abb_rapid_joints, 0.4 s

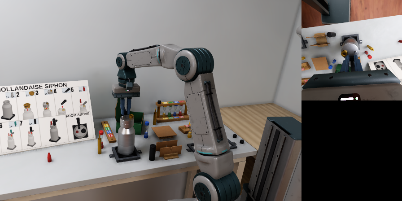R joints 66 20 6 88 -2 74 22, 300 -437 211, -1 3 -100, 99 14 0, 13. Torso joints 489. Base. Camera 406 579 689, -19 -91 -38, -98 18 7
MoveAbsJ [66.0,20.0,6.1,87.8,-1.5,74.4,22.2], vmax, fine, tool0;
g_MoveTo 13.4;
Set_torso [488.8];
Set_base [0.0,0.0,0.0];

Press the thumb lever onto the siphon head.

MoveAbsJ [66.1,20.0,5.9,87.6,-0.8,75.3,21.8], vmax, fine, tool0;
g_MoveTo 6.7;
Set_torso [487.1];
